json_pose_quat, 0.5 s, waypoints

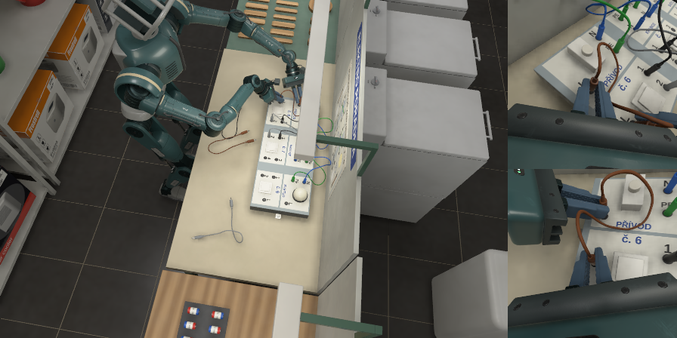R 579 99 70, 66 25 -71, 36 -93 0, 11. L 669 107 69, 39 -67 -62, -86 -51 0, 11. Base. Camera 602 -1095 1572, -5 47 -88, 99 17 3
{"right": {"position": [0.579, 0.099, 0.070], "rotation": [0.070, -0.909, -0.169, -0.375], "gripper": 0.011}, "left": {"position": [0.669, 0.107, 0.069], "rotation": [0.216, 0.782, -0.447, 0.376], "gripper": 0.011}, "base": [0.000, 0.000, 0.000]}

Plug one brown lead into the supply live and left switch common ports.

{"right": {"position": [0.579, 0.099, 0.069], "rotation": [0.069, -0.910, -0.169, -0.372], "gripper": 0.000}, "left": {"position": [0.669, 0.108, 0.068], "rotation": [0.214, 0.784, -0.448, 0.372], "gripper": 0.000}}
